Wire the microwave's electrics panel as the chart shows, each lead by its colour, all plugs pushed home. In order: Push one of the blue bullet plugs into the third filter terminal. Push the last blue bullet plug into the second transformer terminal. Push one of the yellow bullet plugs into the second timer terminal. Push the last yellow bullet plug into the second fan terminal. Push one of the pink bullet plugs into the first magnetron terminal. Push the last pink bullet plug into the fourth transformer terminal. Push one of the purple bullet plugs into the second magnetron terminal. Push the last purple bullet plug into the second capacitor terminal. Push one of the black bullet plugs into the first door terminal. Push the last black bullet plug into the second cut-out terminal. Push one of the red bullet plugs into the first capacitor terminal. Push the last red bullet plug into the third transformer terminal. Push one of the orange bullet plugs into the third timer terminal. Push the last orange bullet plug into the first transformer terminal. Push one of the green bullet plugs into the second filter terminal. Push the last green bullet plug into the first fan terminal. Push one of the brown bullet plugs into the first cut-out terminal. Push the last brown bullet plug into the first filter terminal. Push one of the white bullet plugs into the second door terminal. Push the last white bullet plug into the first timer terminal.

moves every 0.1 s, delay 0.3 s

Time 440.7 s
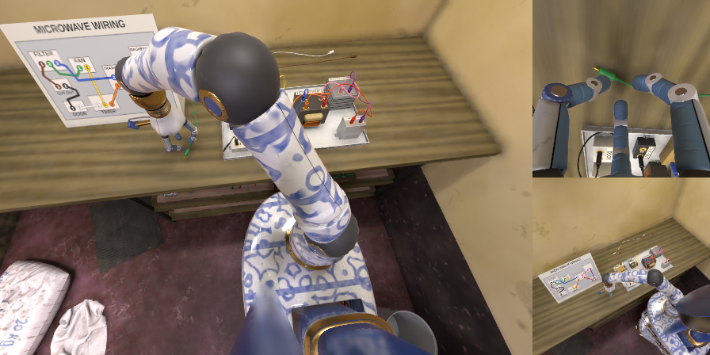C566 R432639346501600504526496597029t500477646i520511646m481511646e491543300 E493566

Rt500487500
hold
hold
hold
hold
hold
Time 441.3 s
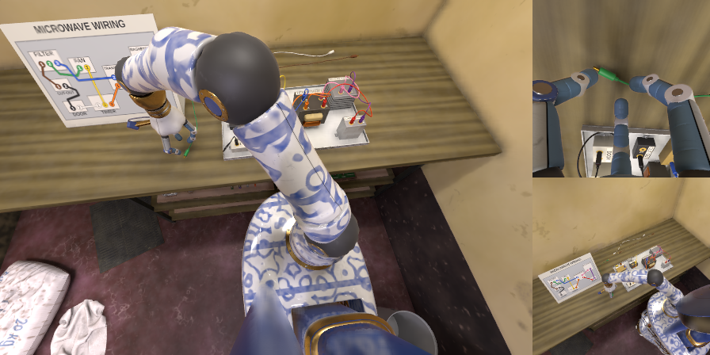C566 R432639346501600504526496597036t500461647i517510646m483510646e492543300 E493566

hold
R503508499500502500500
R506516499500504500500
R505520499
R503518499
R501511500500501500500
R500504500
hold
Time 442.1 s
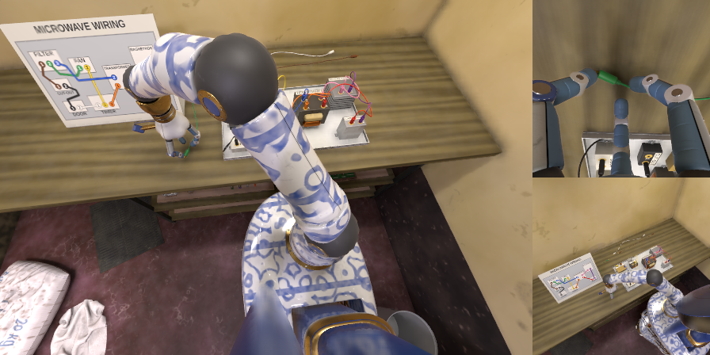C566 R433644345501600504529496596036t500461647i517509646m483510646e491544301 E493566

hold
Ri493496501m507496501
Rt500499501
Ri493496500m507496500
Ri493496499m506497499
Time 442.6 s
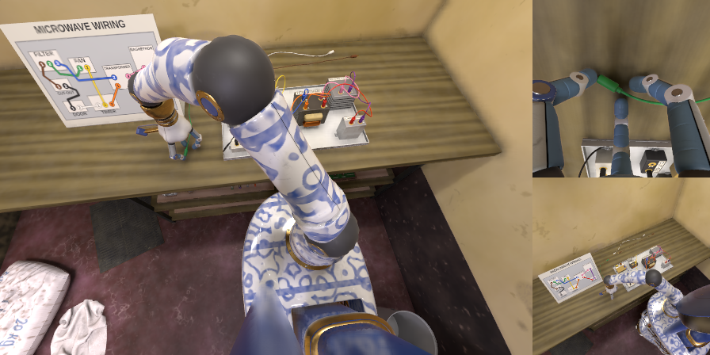C566 R433647345501600504530496595036t500461646i517509647m484510646e490544302 E493566

hold
Ri497499499
Ri499500499m501499500
Rt500500499
hold
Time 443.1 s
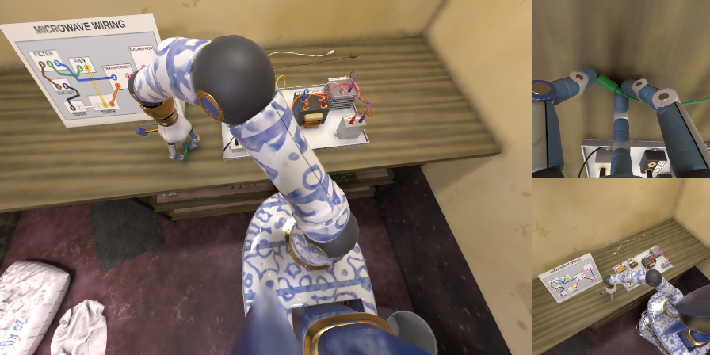C566 R433646345501600503530497595022t500461647i508504647m493505647e490544302 E493566

hold
Rt500501501
hold
R501501501t500502502
R501501502496500501500
